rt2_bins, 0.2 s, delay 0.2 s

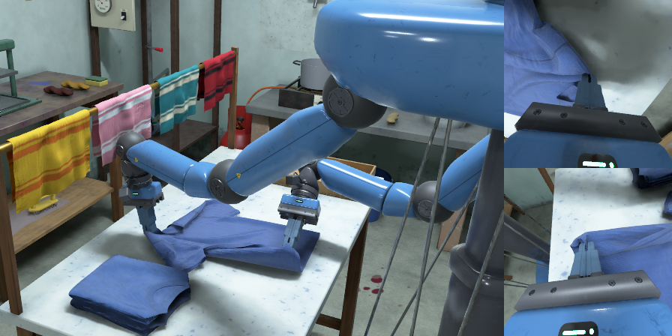R 324 233 65, -67 42 -62, 55 83 -3, 3. L 504 557 33, -12 -17 -98, 56 80 -21, 3. Base. Camera -790 598 759, 90 -21 -39, -21 -98 5

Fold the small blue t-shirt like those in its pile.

0 128 128 128 128 128 128 254 126 130 127 128 128 128 242 128 128 128
